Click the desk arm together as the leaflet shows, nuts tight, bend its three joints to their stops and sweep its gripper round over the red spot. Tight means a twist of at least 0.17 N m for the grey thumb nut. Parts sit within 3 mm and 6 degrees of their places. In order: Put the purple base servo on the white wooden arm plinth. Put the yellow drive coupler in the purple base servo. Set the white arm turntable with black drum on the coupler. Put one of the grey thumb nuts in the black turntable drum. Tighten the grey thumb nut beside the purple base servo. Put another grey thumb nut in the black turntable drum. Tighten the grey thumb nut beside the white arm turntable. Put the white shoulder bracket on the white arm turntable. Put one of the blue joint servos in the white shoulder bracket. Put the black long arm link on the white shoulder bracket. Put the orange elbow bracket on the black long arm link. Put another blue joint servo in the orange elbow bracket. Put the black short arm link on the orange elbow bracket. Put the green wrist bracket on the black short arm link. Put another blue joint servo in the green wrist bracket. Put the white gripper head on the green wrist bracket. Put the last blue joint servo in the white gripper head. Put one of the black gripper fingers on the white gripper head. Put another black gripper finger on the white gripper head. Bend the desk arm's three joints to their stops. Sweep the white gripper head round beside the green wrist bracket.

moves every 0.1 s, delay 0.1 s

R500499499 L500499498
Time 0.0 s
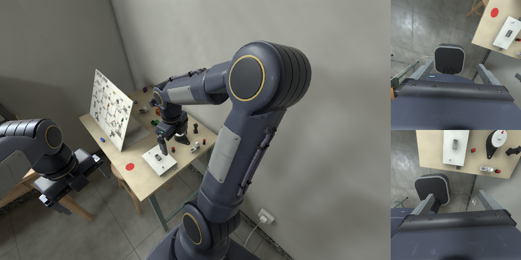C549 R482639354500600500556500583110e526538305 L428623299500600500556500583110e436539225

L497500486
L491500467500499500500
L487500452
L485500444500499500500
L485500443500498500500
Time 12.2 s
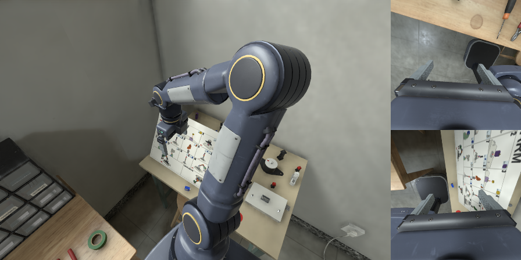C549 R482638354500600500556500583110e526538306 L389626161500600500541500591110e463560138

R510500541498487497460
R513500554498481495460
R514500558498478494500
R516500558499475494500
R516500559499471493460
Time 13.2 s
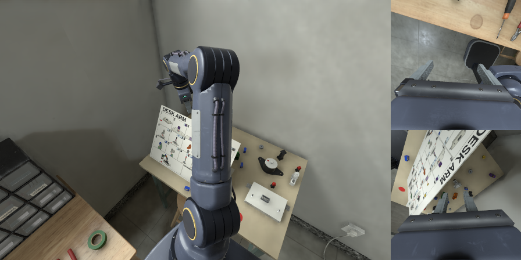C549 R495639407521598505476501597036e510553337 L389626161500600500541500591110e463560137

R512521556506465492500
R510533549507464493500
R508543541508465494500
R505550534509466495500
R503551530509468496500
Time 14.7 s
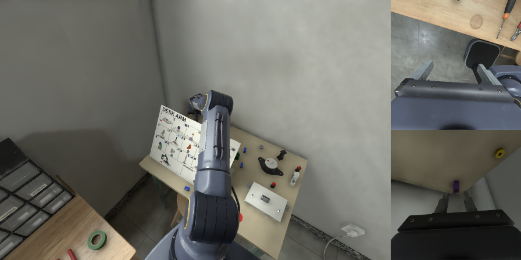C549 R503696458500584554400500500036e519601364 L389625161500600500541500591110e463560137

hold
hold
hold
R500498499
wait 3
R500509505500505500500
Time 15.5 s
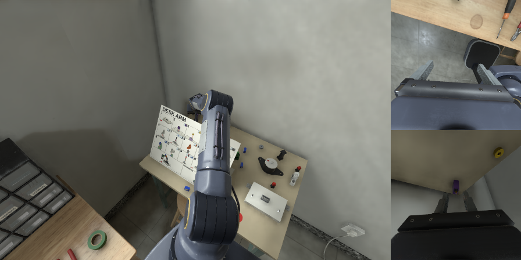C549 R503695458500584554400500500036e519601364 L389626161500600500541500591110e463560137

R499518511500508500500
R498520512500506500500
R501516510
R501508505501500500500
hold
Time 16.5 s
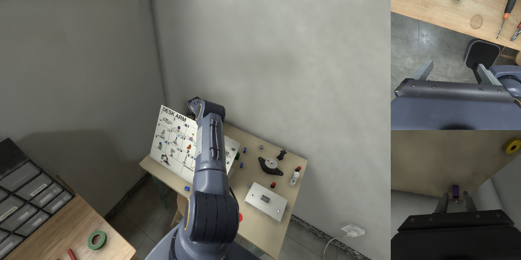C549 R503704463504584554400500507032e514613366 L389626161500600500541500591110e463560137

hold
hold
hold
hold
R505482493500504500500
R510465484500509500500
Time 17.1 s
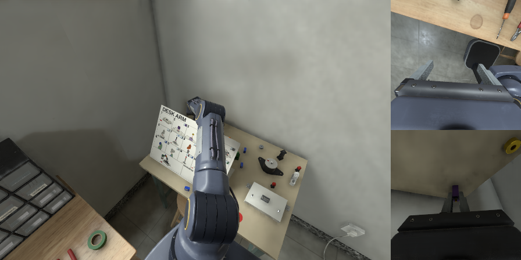C549 R503703463504584554400500508014e514613366 L389626161500600500541500591110e463560137

R518461470500521500500
R526470458499533500500
R530476455499539499500
R530480455499541499500
R528484456500542499500
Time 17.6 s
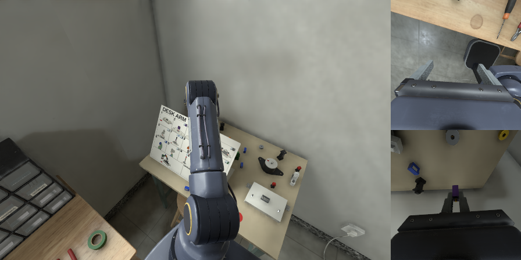C549 R515687445530584545417500556014e505587361 L389626161500600500541500591110e463560137

R525487458500542499500
R523489458499542500500
R521491460499541500500
R521493460499542500500
R519495460499542500500
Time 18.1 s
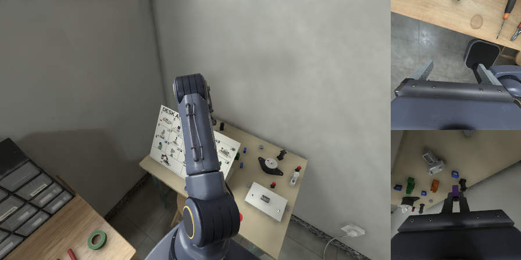C549 R527681423553584512479499598014e497580357 L389626161500600500541500591110e463560137

R518497462499542500500
R516499463499541500500
R515500462499542500500
R514500463499541500500
R514499465499541500500
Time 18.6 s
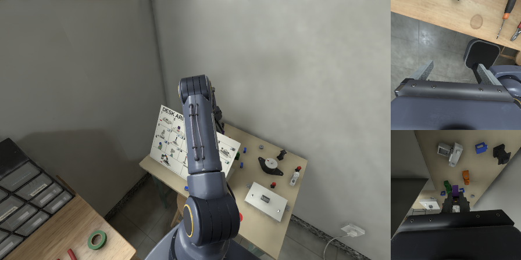C549 R536680403546584472552500585014e501582358 L389626161500600500541500591110e463560137

R513499465500542500500
R512499466500542500500
R511499468500541501500
R512500468500541501500
R512500469499541500500
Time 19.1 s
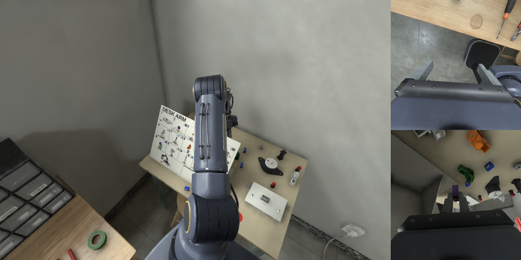C549 R542680385513584447597500524014e512582358 L389626161500600500541500591110e463560137

R511499470499540500500
R511499470500541500500
R512499471501541500500
R512499471500540501500
R513499471500540501500
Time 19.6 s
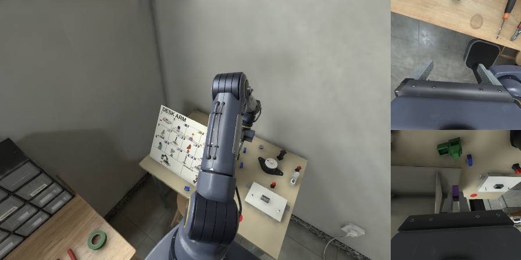C549 R548680369473584453586500450014e525578355 L389626161500600500541500591110e462560138

R514500472500540500500
R516501472500540500500
R517502470500540500500
R518502469500541500500
R520502468500540500500
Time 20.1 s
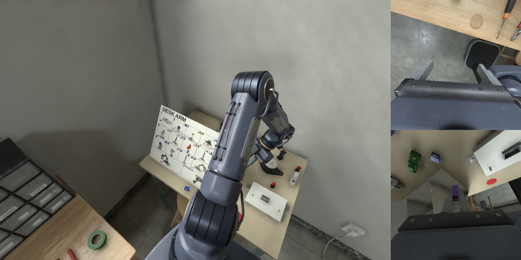C549 R556681354447584485528500404014e538572347 L389625161500600500541500591110e462560138

R523504465500539500500
R525505462500540500500
R525507461500537500500
R524510463499531499500
R517515473499521499500
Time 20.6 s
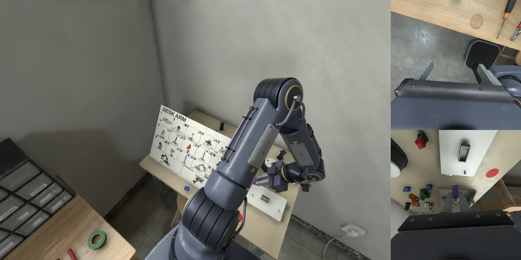C549 R569684334450584523457500410014e552572339 L389626161500600500541500591110e462560138

R508517487500510500500
R503512495500504500500
hold
hold
hold
hold
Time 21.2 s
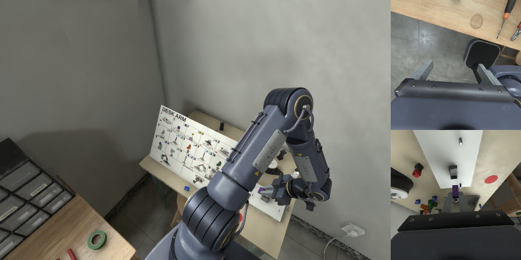C549 R572689329455584530444500417014e560578337 L389626161500600500541500591110e462560138

hold
R499500501
hold
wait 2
R508502495500501500500
R515505490
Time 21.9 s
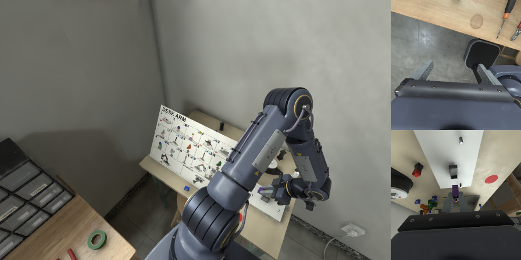C549 R573690329455584530444500417014e560578337 L389626161500600500541500591110e462560138

R513510490
R508512494501501500500
R503510498
R501506500
R500504500
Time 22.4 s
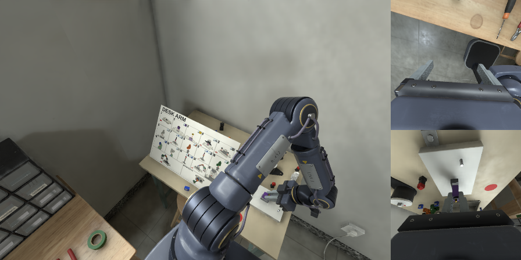C549 R578695325455584532443500418014e565584336 L389625161500600500541500591110e462560138

R499504499
R499503500
R499503500
hold
hold
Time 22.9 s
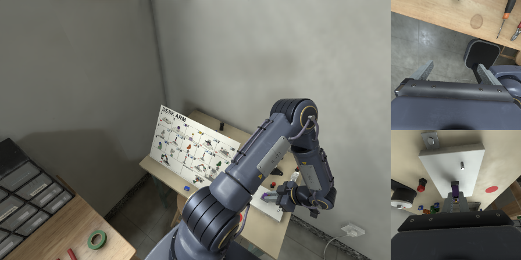C549 R578697325455584532443501418014e566585336 L389626161500600500541500591110e462560138

hold
R499504500
R499508500
R499507500
R499502500
hold
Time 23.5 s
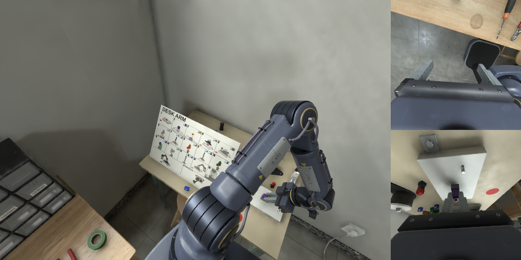C549 R578699325455584532443501418014e567587336 L389626161500600500541500591110e462560138

hold
R499501500499500500510
R499501500499500500508
hold
hold
hold
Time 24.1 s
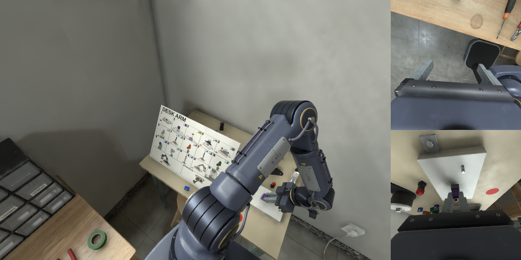C549 R578699325455584531443500418016e567587336 L389626161500600500541500591110e462560138

hold
hold
hold
R506481497
R509463496500500500516
R499455507500497499500
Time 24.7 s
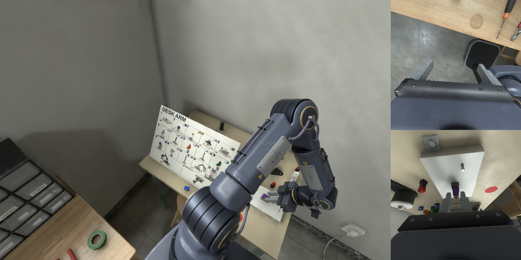C549 R580694324455584531443500418022e566586336 L389625161500600500541500591110e462560138

R483457522499492498500
R474460530498485496500
R471463533497478494500
R470468535497473493500
R471473538497469491500
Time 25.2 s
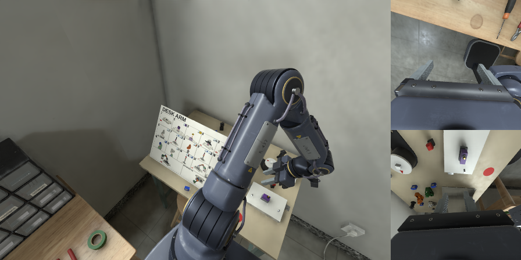C549 R570672338456588517466501406038e547564335 L389626161500600500541500591110e462560138

R474481541498467490500
R476487546500465489500
R478495548502463489500
R481500548503463489500
R483502548504464490500
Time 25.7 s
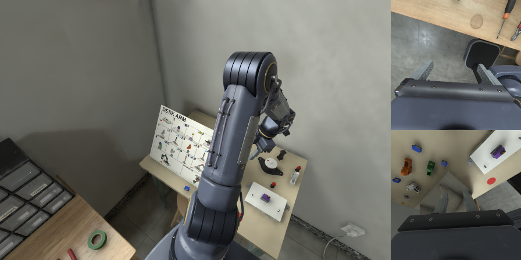C549 R557665361472596492530500405038e529553333 L389626161500600500541500591110e463560138

R483502549506462490500
R482503548508462491500
R482503548510463492500
R481504547511463493500
R478506546511463494500
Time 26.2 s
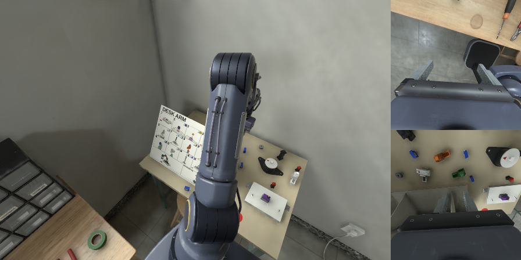C549 R547666388496600494585501447038e522557339 L389626161500600500541500591110e463560138

R473509544511463496500
R468511541512462498500
R463515538513462500500
R459518535513463501500
R455520532512463503500
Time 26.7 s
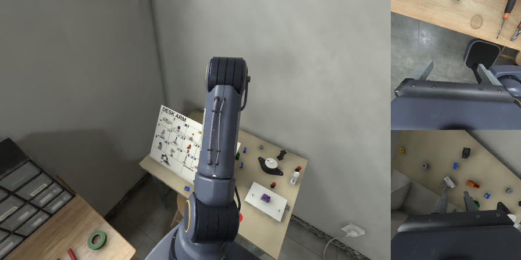C549 R531673410498599514599500515038e519562344 L389626161500600500541500591110e463560138

R452521530511464505500
R452522530510466506500
R452521529509469506500
R452521528507473506500
R453522528505477506500
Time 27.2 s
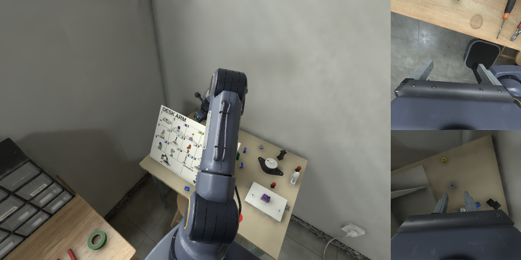C549 R505684427476594524571500571038e523575353 L389626161500600500541500591110e463560137

R455523527504483505500
R460524524502490503500
R470524517501496502500
R480523511
R491513505
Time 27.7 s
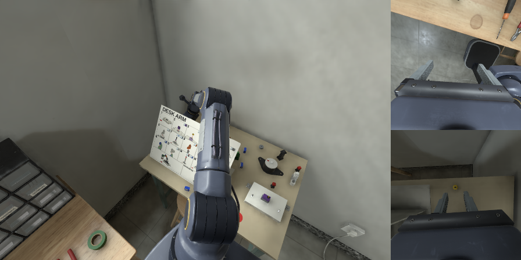C549 R484697439466591521553500585038e517597363 L389626161500600500541500591110e463560137

hold
hold
R501499499
hold
hold
R501499499
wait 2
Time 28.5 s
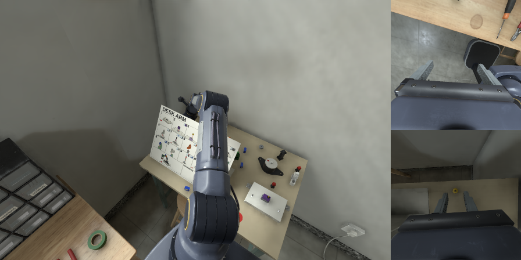C549 R483700440466591522553500585038e516601364 L389626161500600500541500591110e463560137

hold
R498508499
R496516500
R495519501
R495514503
R497509501
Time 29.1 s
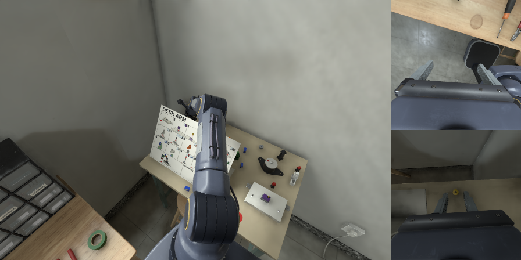C549 R482705441465591522553500585038e515606365 L389626161500600500541500591110e463560137

R499505500
hold
hold
hold
R500498499
R500497499500500500462
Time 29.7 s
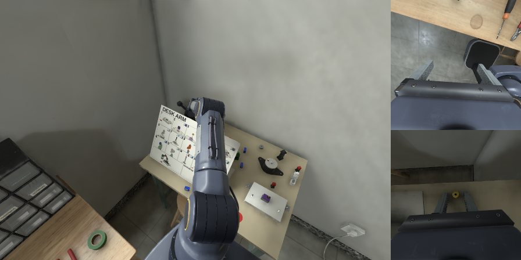C549 R481708441465591522553500585038e514609366 L389626161500600500541500591110e463560137

hold
hold
hold
hold
hold
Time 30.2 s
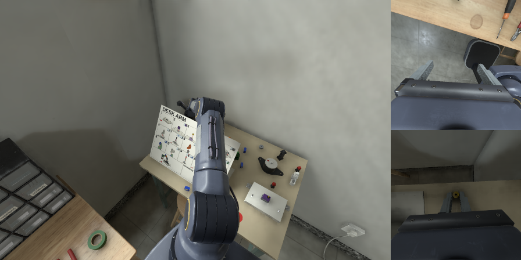C549 R481708441466591522553500585016e514609366 L389626161500600500541500591110e463560137

hold
hold
R508483495500501500500
R518469488
R533469478500502500500
R544482469500502500500
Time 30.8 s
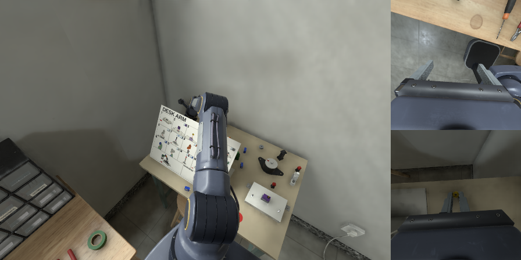C549 R484701439466591522554500584015e517601364 L389626161500600500541500591110e463560137

R551488466500503500500e533466483
R550491466499503500500
R551492466499504500500
R552493466500504500500
R550493467500504500500
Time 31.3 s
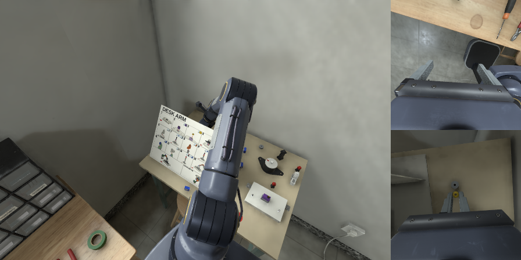C549 R510694422467591524559500580015e534583355 L389625161500600500541500591110e463560137

R551492466500505500500
R550492466500505500500
R551493466499505500500
R550493467499505500500
R549493467500505500500
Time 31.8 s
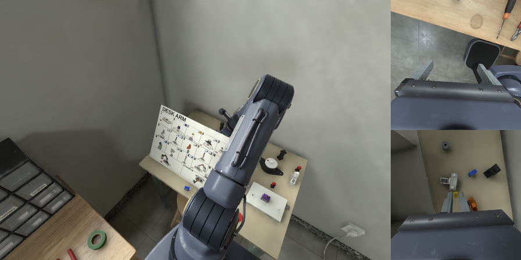C549 R537691404470591527566500575015e551574341 L389625161500600500541500591110e462560138

R551493464500505500500
R548493464500505501500
R547492461500505500500
R544492460500505500500
R540493456499505500500e505489481
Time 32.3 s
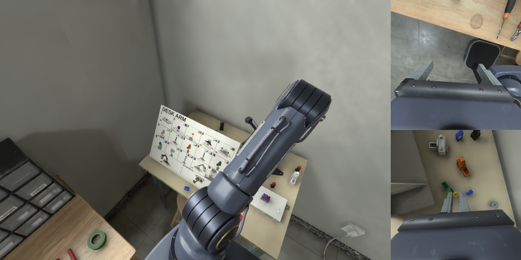C549 R563687384472591530573500568015e562569326 L389625161500600500541500591110e462560138

R535493452500505500500e496487490
R526493447500505500500e491486493
R516493443500504500500e490486494
R505494440500504500500e487486497
R496495442499503500500e487489500
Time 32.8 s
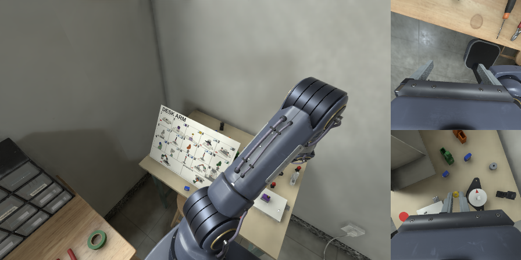C549 R580683357475591532579500561015e560562319 L389625161500600500541500591110e462560138

R491498445499502500500e490493501
R490501451500502500500e496499503
R493509467e503506506
R496515482e509511506
R498511493499500500500
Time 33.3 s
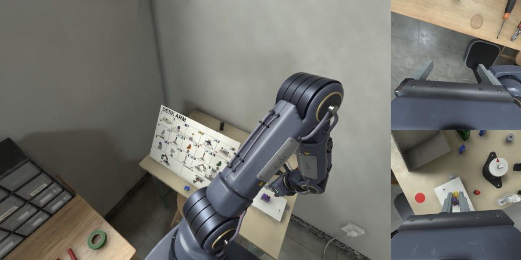C549 R577683331477591534582500557015e557560320 L389625162500600500541500591110e462560138

R499504498
hold
R500500500
R501500499
R505502493
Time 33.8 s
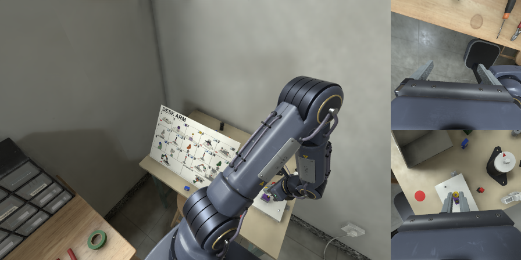C549 R576686329477591533582500557015e559562321 L389625161500600500541500591110e462560138

R509505487
R508509487
R505512492e510512503
R502510497e506511507
R500506500e502507507
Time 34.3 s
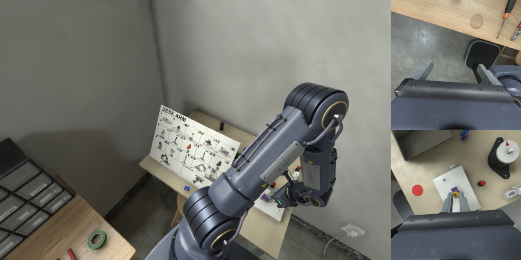C549 R579690324477591533582500557015e564566321 L389625162500600500541500591110e462560138

R500504501
R500504500
hold
R499502500
hold
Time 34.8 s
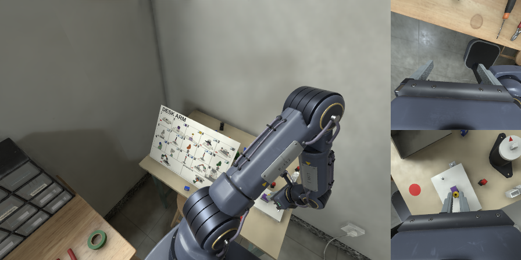C549 R580693324477591533582500557015e565569323 L389625161500600500541500591110e462560138

hold
R500499500
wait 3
R499500501
hold
hold
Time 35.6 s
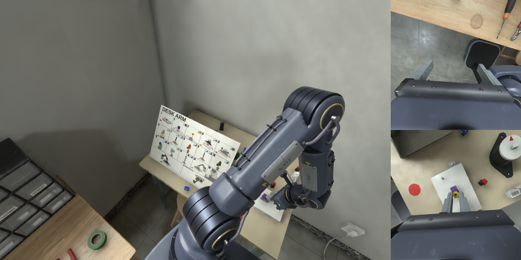C549 R580693324477591533582500557015e565569323 L389625161500600500541500591110e462560138

hold
R499502500
R499504500
hold
hold
R500501501500500500510
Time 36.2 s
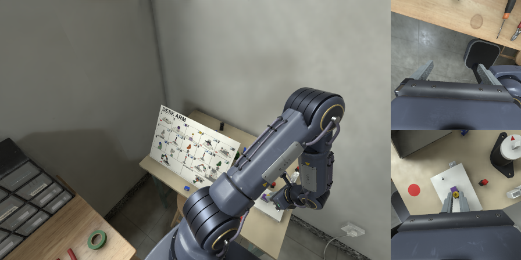C549 R579694324477591534582500557015e566569323 L389626161500600500541500591110e462560138

R500501501500500500508
hold
hold
hold
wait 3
R504485500499500500500
